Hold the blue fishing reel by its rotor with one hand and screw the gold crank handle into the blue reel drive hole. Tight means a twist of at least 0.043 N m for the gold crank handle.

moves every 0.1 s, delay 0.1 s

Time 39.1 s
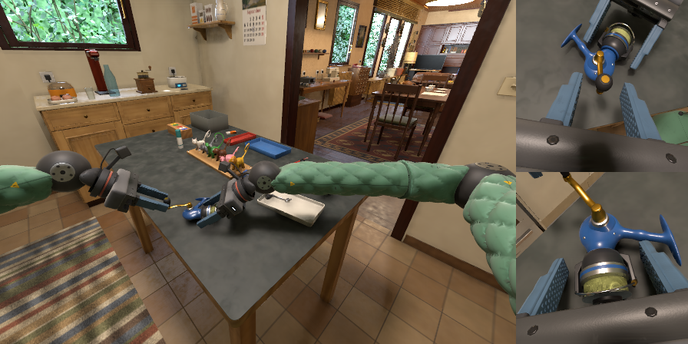C529 R459602370417556496495500600078e629565352 L438587364573561532540500408043e310558257

R514478499 L489480493
R514468500 L486473493500500500500
R513461500 L484467492
R511458499e505484497 L484465493
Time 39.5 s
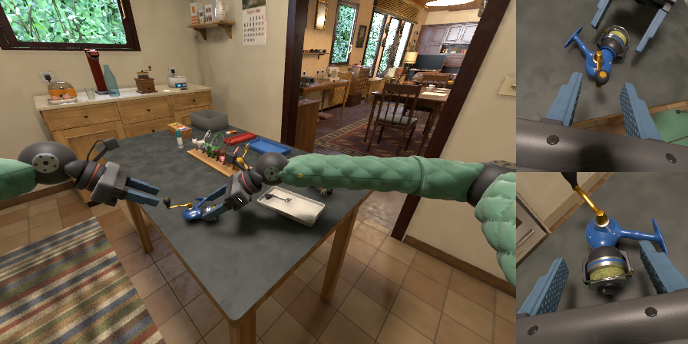C529 R463596370417556496496500600078e633562349 L434581362573561532540500408043e308557252

R509461499e504484497 L486467493e500498497
R507468500 L490473495e500494495
R505480500 L494483496
R503489499 L497489498
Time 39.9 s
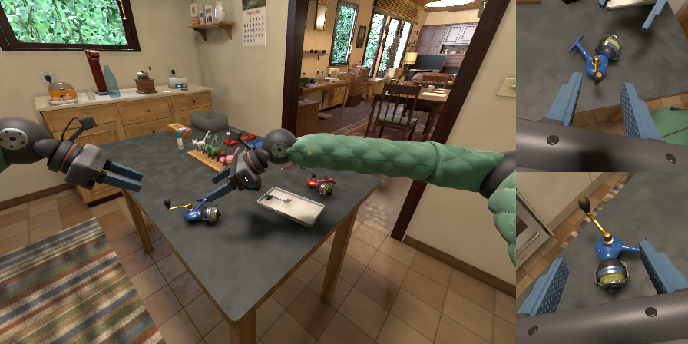C529 R467579371417556496496500600078e636556348 L427568360573561531540500408043e307556248

hold
hold
hold
R501499499
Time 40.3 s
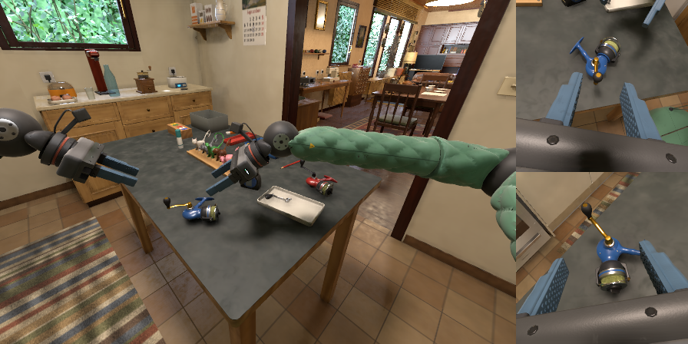C529 R468576371417556496495500600078e636555347 L426565359573561531540500408043e307554246

hold
hold
hold
hold
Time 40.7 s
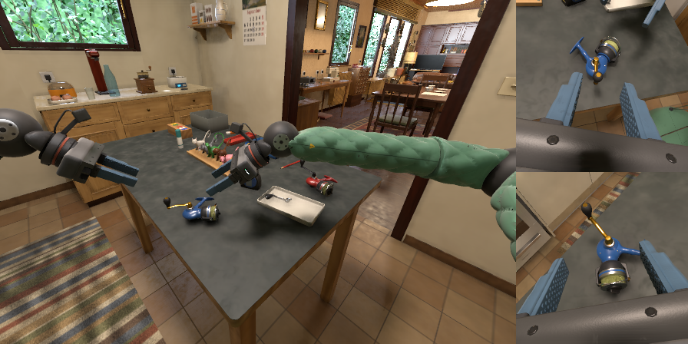C529 R468576371417556496495500600078e637555347 L426565359573561531540500408043e307554246

hold
hold
hold
hold
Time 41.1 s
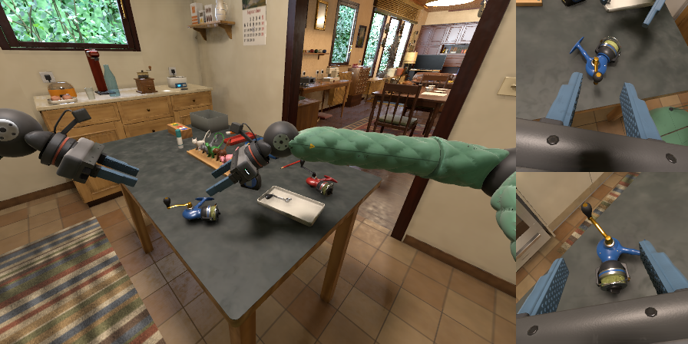C529 R468576371417556496495500600078e637555347 L426565359573561531540500408043e307554246

done
